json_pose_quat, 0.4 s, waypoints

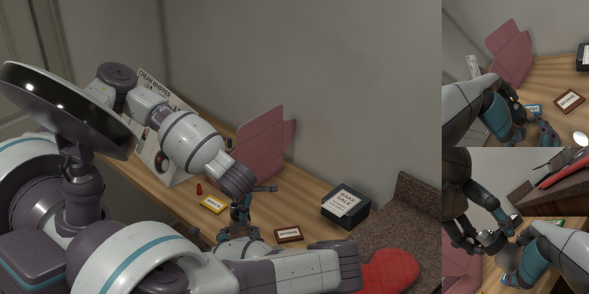R 585 105 68, 73 56 -38, 61 -79 0, 60, tips 21 17 153, 30 97 155, 6 97 155. L 597 111 148, 1 1 -100, -66 -75 -1, 66, tips 22 -15 153, 34 -101 155, 9 -102 155. Base. Camera -280 -701 1299, 56 57 -60, 69 -72 -3
{"right": {"position": [0.585, 0.105, 0.068], "rotation": [0.181, -0.787, -0.266, -0.526], "gripper": 0.060, "thumb": [0.021, 0.017, 0.153], "index": [0.030, 0.097, 0.155], "middle": [0.006, 0.097, 0.155]}, "left": {"position": [0.597, 0.111, 0.148], "rotation": [0.005, -0.936, 0.352, -0.004], "gripper": 0.066, "thumb": [0.022, -0.015, 0.153], "index": [0.034, -0.101, 0.155], "middle": [0.009, -0.102, 0.155]}, "base": [0.000, 0.000, 0.000]}

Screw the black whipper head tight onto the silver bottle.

{"right": {"position": [0.584, 0.105, 0.069], "rotation": [0.181, -0.787, -0.266, -0.527], "gripper": 0.045, "thumb": [0.025, 0.051, 0.146], "index": [0.030, 0.074, 0.151], "middle": [0.007, 0.084, 0.152]}, "left": {"position": [0.596, 0.111, 0.147], "rotation": [0.005, -0.930, 0.367, -0.004], "gripper": 0.039, "thumb": [0.022, -0.017, 0.153], "index": [0.034, -0.090, 0.155], "middle": [0.009, -0.096, 0.154]}}
